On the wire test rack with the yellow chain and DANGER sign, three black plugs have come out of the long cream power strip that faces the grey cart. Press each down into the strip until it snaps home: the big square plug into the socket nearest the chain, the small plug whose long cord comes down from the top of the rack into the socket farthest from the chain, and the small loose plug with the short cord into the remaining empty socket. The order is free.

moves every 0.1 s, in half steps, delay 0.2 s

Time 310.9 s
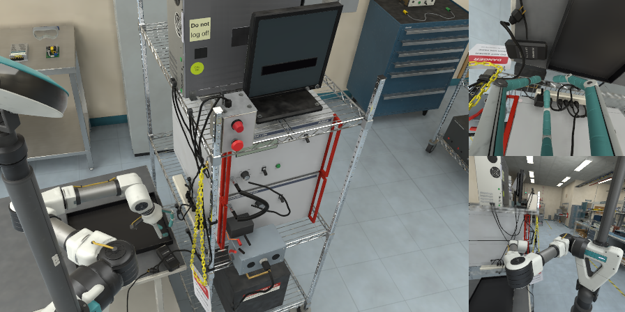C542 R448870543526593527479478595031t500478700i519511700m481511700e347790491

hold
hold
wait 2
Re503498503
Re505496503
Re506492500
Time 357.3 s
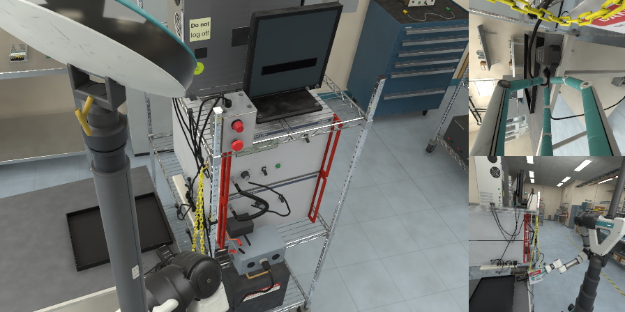C542 R451893505452539579485585449018t500485700i513508700m487507699e509829369

R487514515507492481500
R485514519507494483500
R484512523506494486500
R484510523504496489500
R487508520
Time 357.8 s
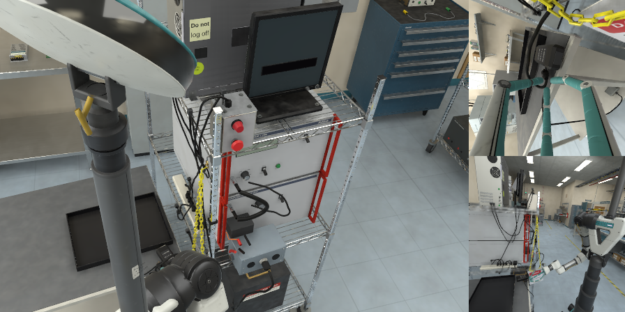C542 R448896509453541579498588453018t500485700i513508700m487507699e507831372

R492504515
Rm499501501
R497500504
hold
R497498499502500499500
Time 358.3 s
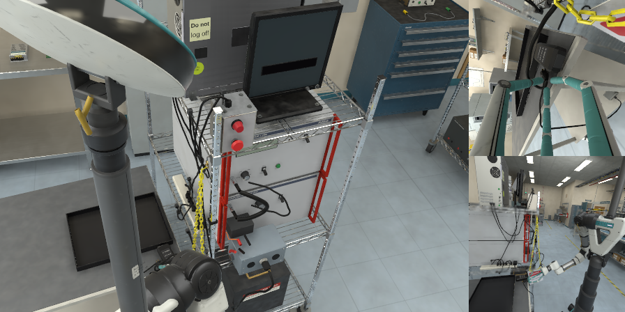C542 R447898512454542578502589454018t500485700i513508700m487508699e507833376

hold
hold
hold
hold
hold
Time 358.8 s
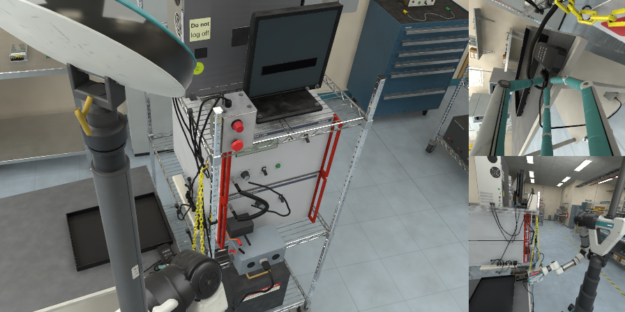C542 R447898512454541579502589454018t500485700i513508700m487508700e506833376

Re515498508
hold
hold
Rm500500499e517498507
R499500498
hold
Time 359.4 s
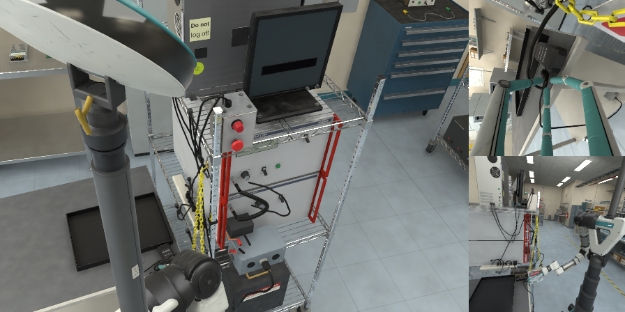C542 R447898512454541579502589455018t500485700i513508700m487508700e507832377

hold
Rm500500501
hold
R496500495506504495500
R493502495514508489500e421502465
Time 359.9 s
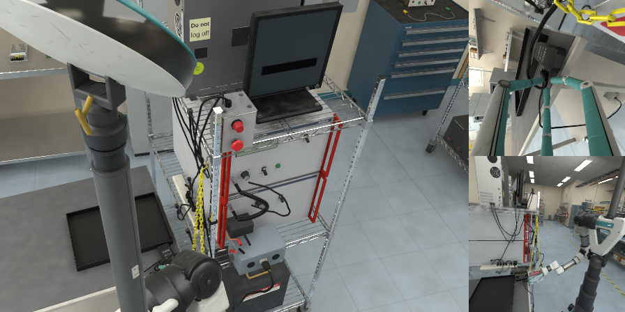C542 R447898512454541579502589455018t500485700i513508700m487507699e509832377

R489504492519512484500
R485506492520512481500m499501500
R487506491515510486500
hold
R496500497505504496500
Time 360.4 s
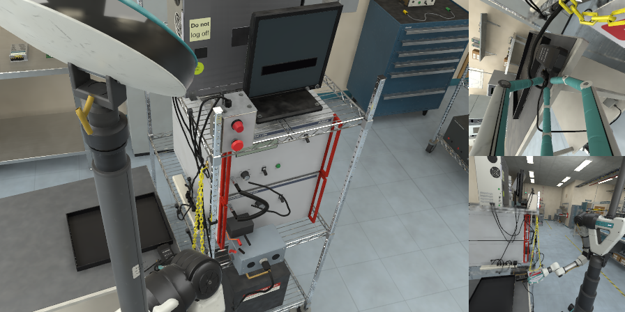C542 R446898512460537584505592462018t500485700i513508700m487507699e495833371

hold
hold
hold
R500498500
R504496503497496504500
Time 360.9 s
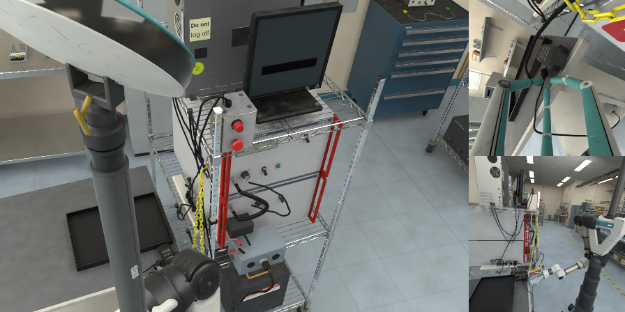C542 R446899511464535586508593465018t500485700i513508700m486508699e487832369

R506492504494492505500
R505492506492490506500
R502494508493488503500
R495498507
R491498509
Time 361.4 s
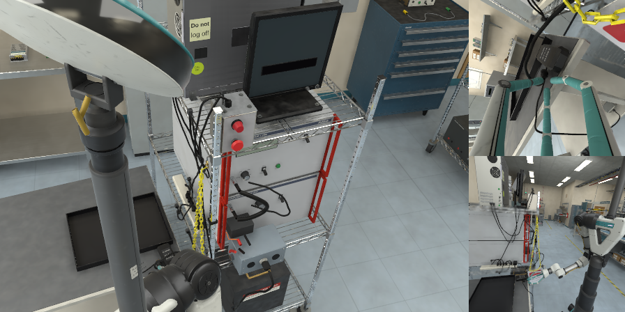C542 R446898512461536584507593463018t500485700i513508700m486508699e494833371

R491498509
R492498511498500501500
hold
hold
R498498501498500501500
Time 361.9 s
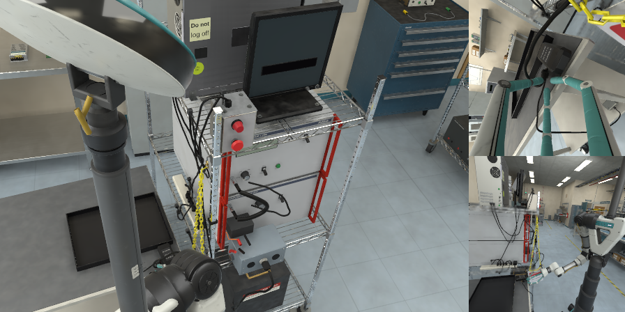C542 R445898514457538582508592462018t500485700i513508700m486508699e499833374

R497498499
hold
hold
hold
R500496496
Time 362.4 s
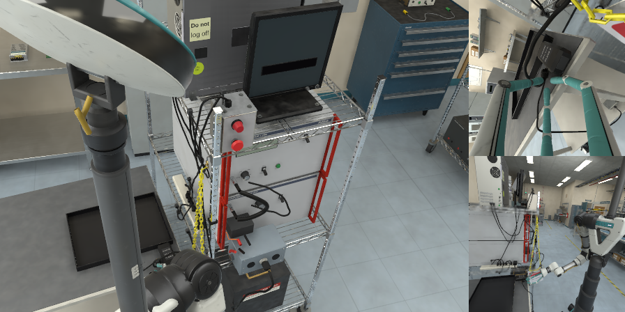C542 R445898514457539582507592461018t500485700i513508700m486508699e500834375

R504496494499502503500t500497500i502501500m498501500
R505494491498502505500i503501500
R503494492499502507500t500497500
R502494495t500499500
R500494496
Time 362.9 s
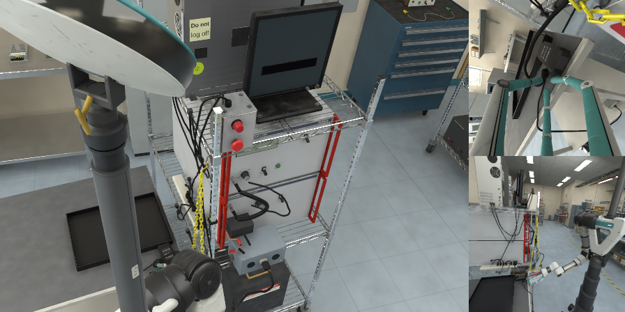C542 R445898514457538582506591460022t500482700i515509700m485509699e500833375

hold
hold
hold
R496496502497504499500
R496492506496506500500
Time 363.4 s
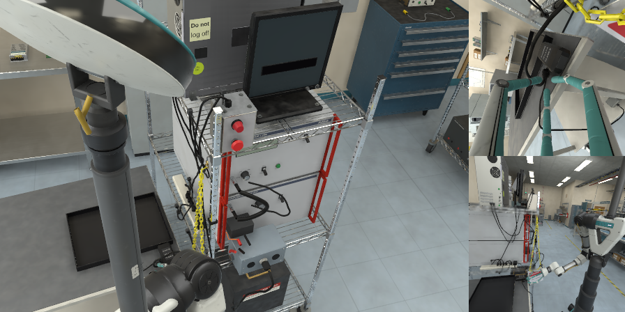C542 R445897513457538582504592460024t500481700i516509700m485509699e501833374

R494492510494508501500
R493494512493506499500
R492498515494506501500
R492500515t500501500i499500500
R494500514496502502500t500505498i493496498m506496498
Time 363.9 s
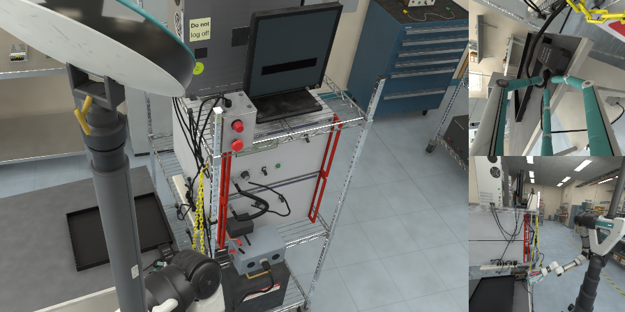C542 R445896514460540582502590457024t500481700i516509700m485509699e498833374

R497502512t500502500i498499500m502499500
R499502512t500505499i494497498m506497498
R498502510501500502500t500512496i485491494m515492494
Rt500500501i503501501m498501501
Rt500496502
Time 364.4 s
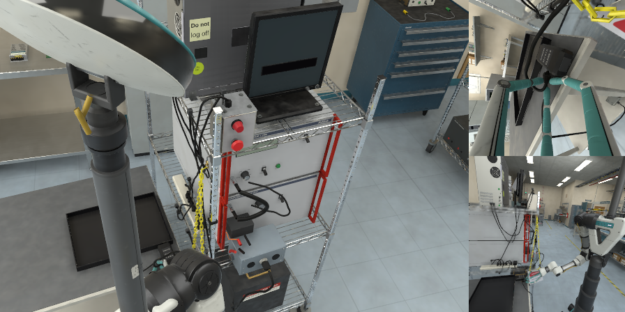C542 R444897517460542582501589455011t500487698i509506698m490506698e498834377

R498498501502500499500t500496502i508503503m494503503
Ri506502502m498501501
Ri505501501
hold
Rt500500499i502500500
